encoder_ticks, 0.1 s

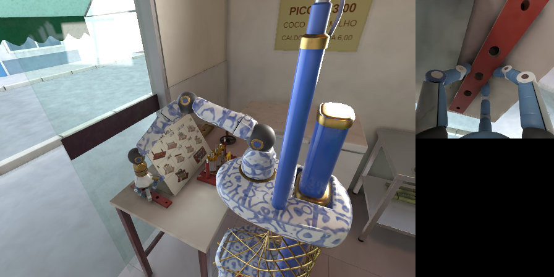R joints 0 66 39 84 -51 49 -27, 546 214 13, 0 -2 -100, 11 99 -2, 41, tips 0 -36 146, 20 14 144, -20 14 144. Torso joints 590. Base. Camera -73 686 772, 41 -75 -53, -89 -46 -4
2053,2798,2490,3004,1471,2607,1740,41,0,-36,146,20,14,144,-20,14,144,590,0,0,2048

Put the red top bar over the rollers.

2058,2791,2495,3010,1475,2605,1739,26,0,-8,136,3,-4,133,-2,-4,133,590,0,0,2048
